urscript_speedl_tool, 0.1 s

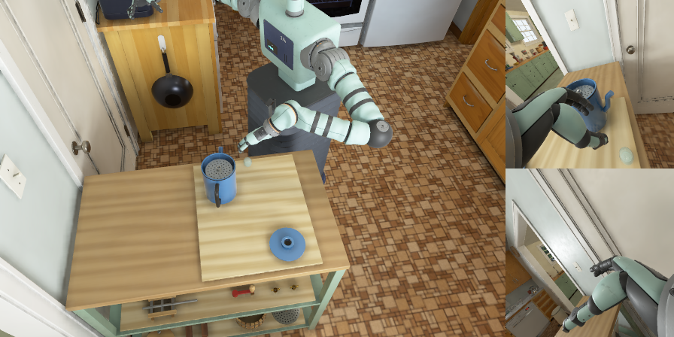R -368 701 1212, 37 12 -92, -92 -6 -38, 81, tips 13 -10 103, 18 89 104, 3 90 105. L -14 989 856, -29 90 32, 77 2 63, 45, tips 12 -10 105, 18 -68 106, 3 -68 105. Base. Camera 1168, 0 80 60, 100 0 0

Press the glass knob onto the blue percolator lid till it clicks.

speedl(in_tool([0.000, 0.000, 0.000, 0.00, 0.00, 0.00]), a=5) # right
rq_move(0) # right
set_thumb([0.000, 0.000, 0.000]) # right
set_index([0.000, 0.000, 0.000]) # right
set_middle([0.000, 0.000, 0.000]) # right
speedl(in_tool([-0.095, 0.075, 0.153, 0.10, 0.69, -0.23]), a=5) # left
rq_move(111) # left
set_thumb([0.000, 0.000, 0.000]) # left
set_index([0.000, 0.000, 0.000]) # left
set_middle([0.000, 0.000, 0.000]) # left
set_base([0.000, 0.000, 0.00])
